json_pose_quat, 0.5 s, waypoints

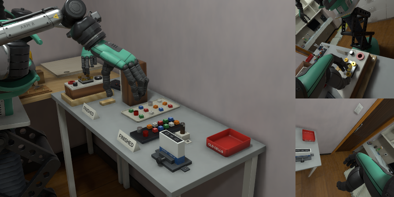R 262 -479 343, 1 -1 -100, 77 -63 1, 60, tips 15 9 124, 21 84 125, 4 84 125, -12 85 122, -27 87 109. L 439 388 131, -1 0 -100, 43 90 0, 24, tips 15 -27 124, 24 -67 125, 7 -66 125, -10 -40 66, -21 -39 59. Base. Camera -43 -1186 645, 43 82 -39, 88 -47 -3
{"right": {"position": [0.262, -0.479, 0.343], "rotation": [0.007, 0.903, 0.429, 0.000], "gripper": 0.060, "thumb": [0.015, 0.009, 0.124], "index": [0.021, 0.084, 0.125], "middle": [0.004, 0.084, 0.125], "ring": [-0.012, 0.085, 0.122], "little": [-0.027, 0.087, 0.109]}, "left": {"position": [0.439, 0.388, 0.131], "rotation": [0.005, -0.223, -0.975, 0.001], "gripper": 0.024, "thumb": [0.015, -0.027, 0.124], "index": [0.024, -0.067, 0.125], "middle": [0.007, -0.066, 0.125], "ring": [-0.010, -0.040, 0.066], "little": [-0.021, -0.039, 0.059]}, "base": [0.000, 0.000, 0.000]}

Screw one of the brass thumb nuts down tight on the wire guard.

{"right": {"position": [0.261, -0.479, 0.343], "index": [0.021, 0.085, 0.126], "middle": [0.004, 0.085, 0.125]}, "left": {"position": [0.437, 0.388, 0.131], "rotation": [0.004, 0.304, -0.953, -0.001], "little": [-0.021, -0.039, 0.058]}}
